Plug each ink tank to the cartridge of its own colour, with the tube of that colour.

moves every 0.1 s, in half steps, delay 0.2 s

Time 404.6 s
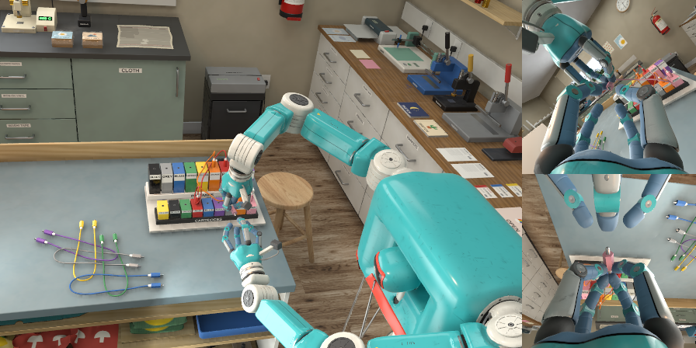C534 R507722533492597525412481543004t500489622i514500623m500506619r493500619e546674584 L512727516470474592595500531030t500522624i522500623m500478623r478500623e570721411

R512502477517508506500e479486468 L502498499498500501500
R520506459531514514500e463470436
R519506452523510512500e468474440
R516506463509504504500e483480462
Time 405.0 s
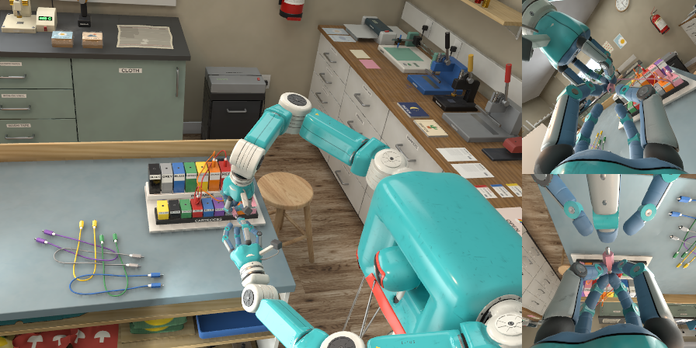C534 R509723527488592538416470545004t500489622i513500623m500506619r493500619e541671577 L512727516470474592595500531030t500522624i522500623m500478623r478500623e570720411

R511504480e492484477
R507502489e498486488 Lt500495500i497500501m500505500r505500500
R504500491 Lt500494500i496500500
L503494501500500500500t500494500i495500500m500506500r506500500
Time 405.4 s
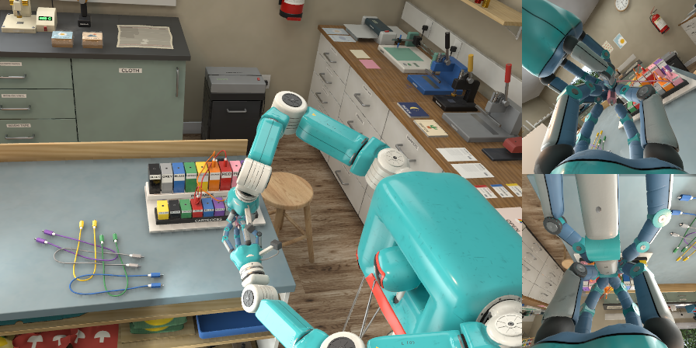C534 R511724523487591540417468545004t500488622i513500623m500506619r493500619e539667571 L512728516470474592595500531027t500519624i521500623m500479624r480500623e570720411

Lt500494500i494500500m500507500r506500500
Lt500494500i495500500m500507499r506500500
Lt500494500i495500500m500503499r506500500
Lt500499499i494500500r501500499
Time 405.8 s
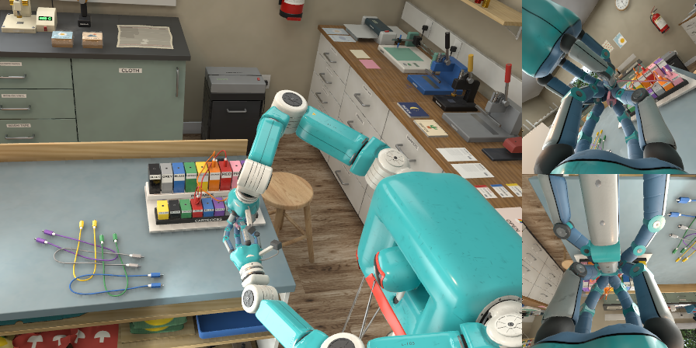C534 R511724523487591540417468545004t500488622i513500623m500506619r493500619e539667571 L512727516469475592595500532018t500513624i515500623m500481625r486500624e570721411

Li494500500m500503498
Li494500500
Li494500499
Li494500500
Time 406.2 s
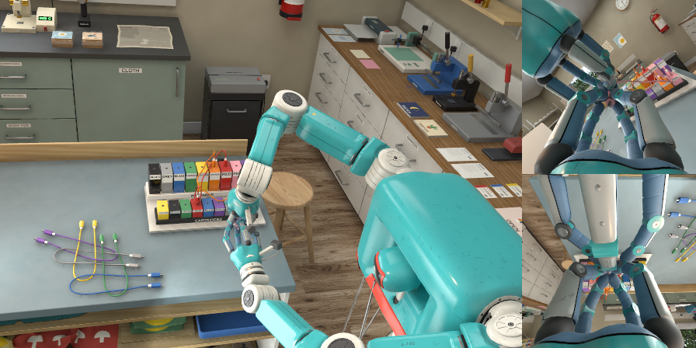C534 R511724523487591540417469545004t500488622i513500623m500506619r493500619e539667571 L512727516470475592595500532019t500513623i509500624m500481624r485500624e570721411

Lt500496498i494500496m500509496r507500497
Lt500491496i488500492m500515493r513500493
Lt500488494i484500488m500521490r518500490
hold
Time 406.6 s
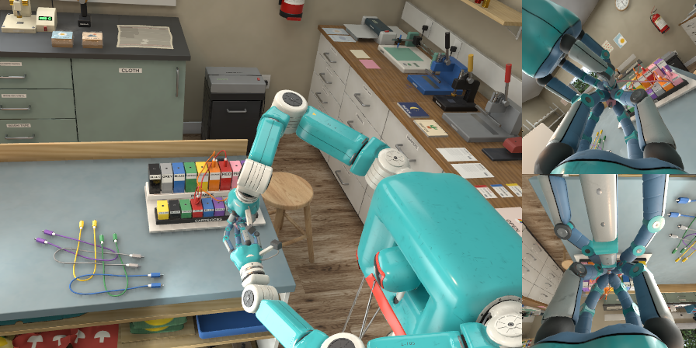C534 R511724522487591540417469545005t500488622i512500623m500506619r493500619e539667571 L512727516469475592595500532016t500511623i507500623m500482624r486500623e570721411

R501498502 Lt500491495i484500490m500510495r518500490
R501496502t500507497i489500494m500495497r505500497e502492499 Lt500495497i489500494m500501500r512500494
Rt500502499i496500498m500498499r502500499e502490499 Lr512501494
R503496501t500499500i501500500m500501500r499500500 Lt500494497i489501493m499501500r513501494
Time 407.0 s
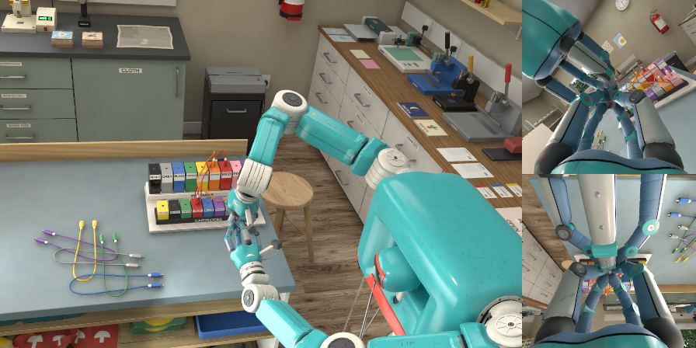C534 R511724523488591540416469545005t500488622i513500623m500506619r493500619e539666570 L512727516470474592595500531008t500510622i507500623m500489621r486500623e570720411

Rt500498500i502500500m500502500r498500500 Li488501493m499502499r514501493
Rt500497500i503500500m500503500r497500500 Li488502493m499502499r514502493
Rt500496500i504500500m500504500r496500500 Li489502493m499502499r514502493
Ri504500500m500503500r497500500 Li489502493m499501500r515502493
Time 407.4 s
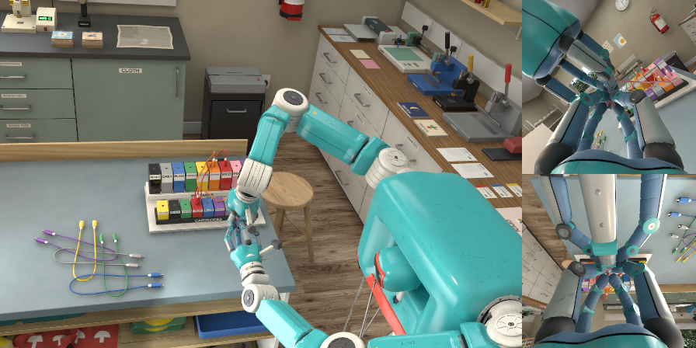C534 R511724523488591540417469545009t500486622i515500623m500508620r491500620e539665570 L512727516470475592595500531008t500510622i507500623m500489621r486500623e570720411

Rt500497500 Li488502493m499501500r515502493
R501498502496500500500t500495500i506500500m500505501r495500501 Li488503493m499501500r515503493
R500496504481498495500t500494501i508500501m500509502r492500502 Li488503493m499501500r515503492
R499496507464496488500i509500501m500509503r491500503 Li488503493m499501500r515503492
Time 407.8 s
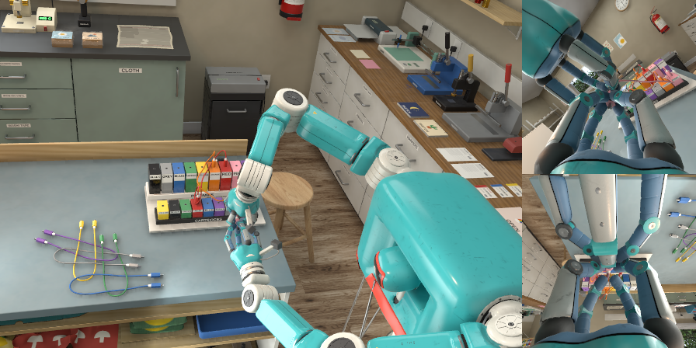C534 R511724523488591539417469546017t500482622i518500622m500512620r487500620e539666571 L512727516470474592595500531008t500510622i507500623m500489622r486500623e570720411

R499498514444494483500t500497501m500508502r493500502 Li488503493m499501500r515503492
R496500518430494478500i501500500 Li488503493m498501500r515503492
R495500519422494475500m500503501r497500501 Lt500493496i488503493m498501499r515503491
R495500516422494475500i498500500 Li488503493m498501499r515503491
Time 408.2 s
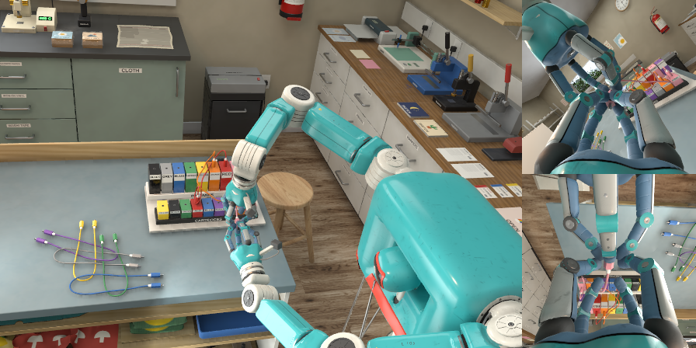C534 R511725524502600493412505548032t500477623i525500623m500522622r478500623e549668586 L512727516470474592595500531008t500510622i507500623m500488622r486500623e570720411

R496500514423494474500i498500500 Li488504493m499501499r515504492
R497502511422494473500 Li488504493m499501500r515504492
R498504505422496475500 Li488504493m499501500r515504492
R502506499422500475500e511550515 Li488504493m499501500r515504492
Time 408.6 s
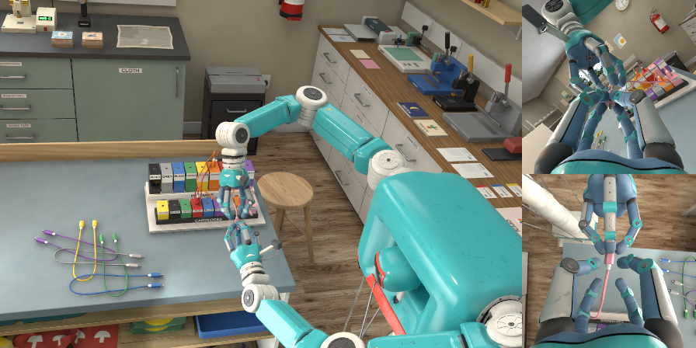C534 R510725526519582446415541533033t500476623i524500623m500523623r477500623e559676598 L512727516470474592595500531008t500510622i507500623m500488622r486500623e570720411

R503506494424500476500e501570506 Li488504493m499501499r515504492e500500500
R503506489430500478500e500598500 Li488504493m499501499r515504492
R505508485448500481500e502592496 Li488504493m499501499r515504492
R509506483468500488500t500504500i496500500m500496500r504500500e504562495 Li488504493m499501500r515504492
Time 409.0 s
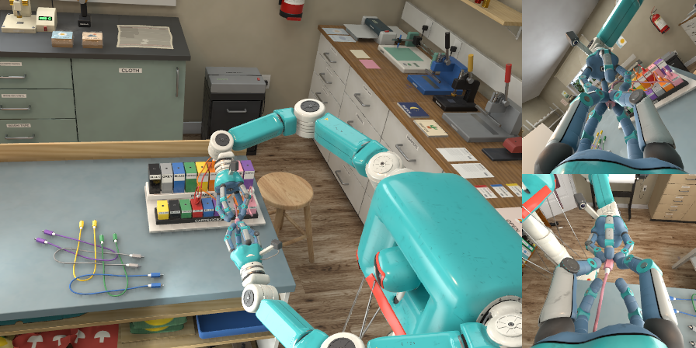C534 R510726524529537412425566502033t500476623i523500623m500523623r477500623e560691600 L512727516470474592595500531008t500510622i507500623m500488622r486500623e570720411

R510500485485500495500i495500500m500495500r505500500e500532496 Li488504493m499501500r515504492
Rt500505500i495500500m500495500r505500500 Li488504493m499501500r515504492
Rt500505500i495500500m500495500r505500500 Li488504493m499501500r515504492
Rt500505500i495500500m500495500r505500500 Li488504493m499501499r515504492
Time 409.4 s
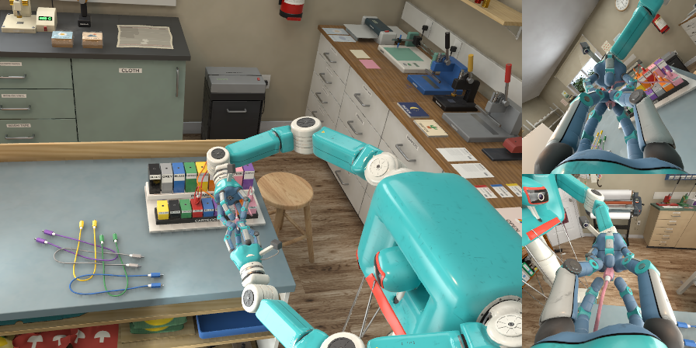C534 R511726521531521407429569492025t500480623i519500623m500519623r481500623e560700599 L512727516470474592595500531009t500510622i507500623m500488622r486500623e570720411

Rt500505500i495500500m500495500r506500500 Li488504493m499501499r515504492
Rt500505500i495500500m500495500r506500500 Li488504493m499501499r515504492
Rt500505500i494500500m500495500r506500500 Li488504493m499501500r515504492
Rt500505500i494500500m500494500r501500499 Li488504493m499501500r516504492
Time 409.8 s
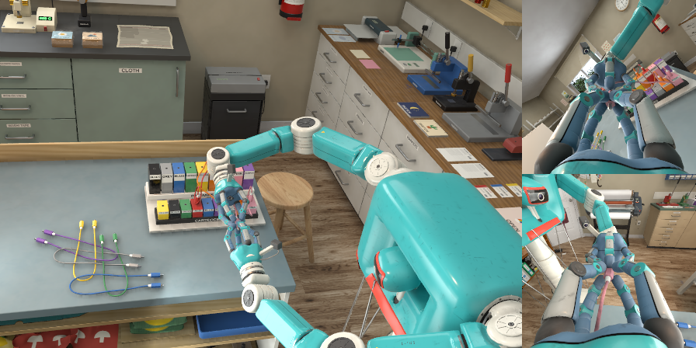C534 R511727522531522407429570492014t500487623i514500623m500514623r486500624e560700599 L512727516470474592595500531008t500510622i507500623m500488622r486500623e570720411

Rt500505500i494500500m500500499 Li488504493m499501500r516504492
Rt500501499i497500499m500496498r505500498 Lt499493496i488504493m499501500r515504492
Rt500505497i492500495m500489495r513500495 Lt499493496i488504493m499501500r515504492
Rt500508495i488500492m500484492r517500492 Lt499493496i488504493m499501499r516504491
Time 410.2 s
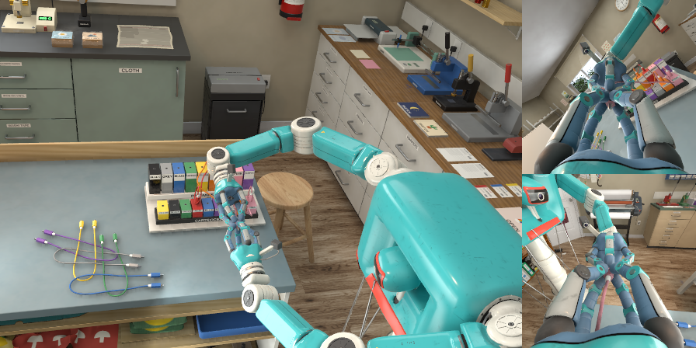C534 R511726522531522407429570492010t500489624i510500624m500513624r487500624e560700599 L512727516470474592595500531008t500510622i507500623m500488622r486500623e570720411

Rm500486493 Lt499493496i488504493m499501499r516504491
Rr515500492 Lt499493496i488504493m499501499r516504491
Rm500486492 Lt499493496i488504493m499501500r515504492
Ri488500493 Lt499493496i488504493m499501500r515504492
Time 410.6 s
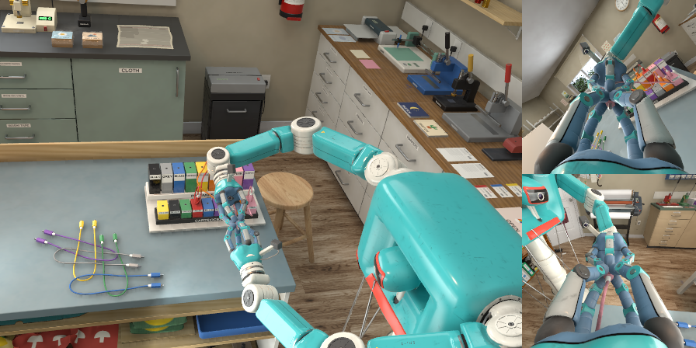C534 R511727522531522407429570492008t500490623i509500623m500512624r488500624e560700599 L512727516470474592595500531008t500510622i507500623m500488622r486500623e570720411

Rt500508495m499485492r516500492 Lt499493496i488504493m499501500r515504492
Rr516500491 Lt499493496i488504493m499501500r515504492
Rt500512493i483500489m499480488r521500488 Lt499495497i491503495m499501500r512503494
R500498500499500503500t500521485i471500476m499468475r533500474 Lt500498499i497501498r504501498
R500496504t500529474i461500459m500459457r542500456e503510501 Lt500501500i501500500m500499500r499500500
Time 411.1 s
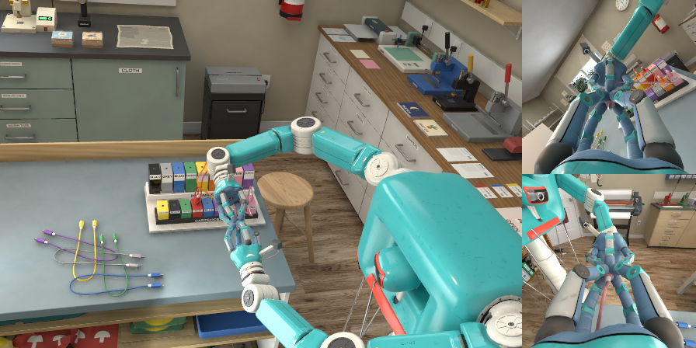C534 R511727522531522407429570492008t500490623i509500623m500511623r488500624e560700599 L512727516470474592595500531009t500510622i507500623m500488622r486500623e570720411

R494486522501500502500t500530474i461500458m500458455r543500454e505512502 L503498501502500499500t500502500i502500500m500497500r498500500
R489476545503500501500t500530472i461500455m500457451r544500450e507504505 Lt500503500i503500500m500496500r497500500
R485470575512500505500t500527476i463500461m499459455r544500453e512498509 Lt500504500i503500499m500495500r496500500
R486472600522500506500t500522483i469500472m499463466r540500464e513494511 L502498496t500508500i512500499m500493500r493500500
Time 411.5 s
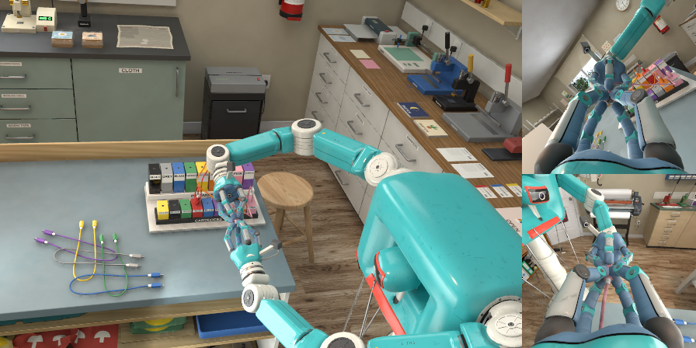C534 R510724526531523408427568493004t500493621i506500621m500510623r488500624e561701600 L512727516470474592595500531013t500512622i510500623m500486622r484500623e570721411

R493482617535502510500i470500474m499464468e517474518 L509502479i511500500r495500500
R502494621544502512500t499525480i467500468m499461462r543500457e523448524 L516510456t500506501m500496501
R505496622546502513500m499461462 L526518425
R505496622547502515500t499525480m499461461 L532526403
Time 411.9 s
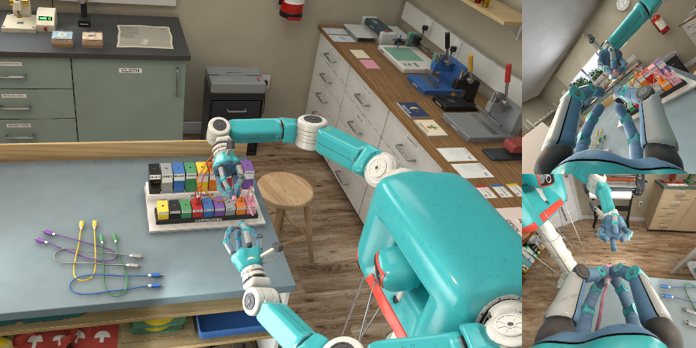C534 R507722551527546416423563510004t500493621i506500621m500510623r487500624e565695603 L514729511469474592595500532027t500520622i520500623m500479623r479500623e570722405

R504498620547502515500t500524481m500463465r541500462 L534524402
R504498620547502515500t500527477i464500462m500460459r543500456e519448510 L533522412
R505500622547504515500t500529473i462500456m500458452r545500449 L525516435
R504500620547504515500t500530471i461500453m500457449r546500446 L517510458
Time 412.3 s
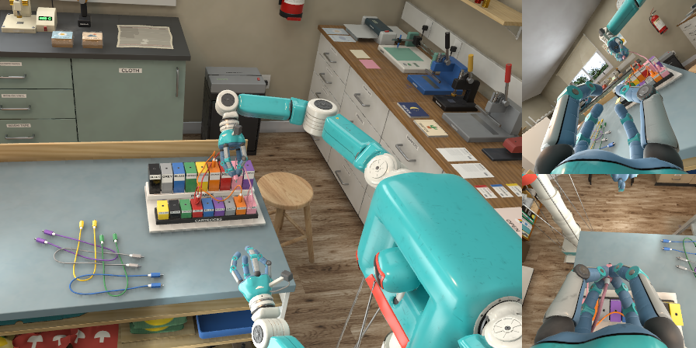C534 R508723578519575437418547531004t500493621i506500621m500510623r487500624e570684607 L521734491469474592595500532030t500522623i521500623m500478623r478500623e575727384

R504504620546504513500t500529474i463500457m500459454r545500451 L509504479
R502508621546504513500t500524481i467500467m500462464r541500461
R503522618545502514500t500526477i465500462m500460459r543500456
R501536612542500513500t500524481i467500468m500463465r541500462
